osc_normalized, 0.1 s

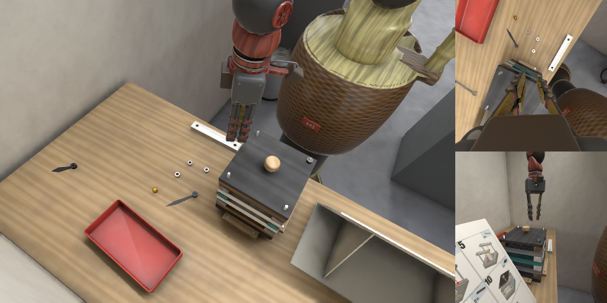R 484 -107 233, 1 -1 -100, -82 -58 0, 27. Base. Camera 813 65 695, -48 -27 -83, -60 80 8

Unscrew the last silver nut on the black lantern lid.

[-0.065, 0.154, 0.020, -0.008, 0.007, -0.279, 0.60, 0.000, 0.000, 0.000]
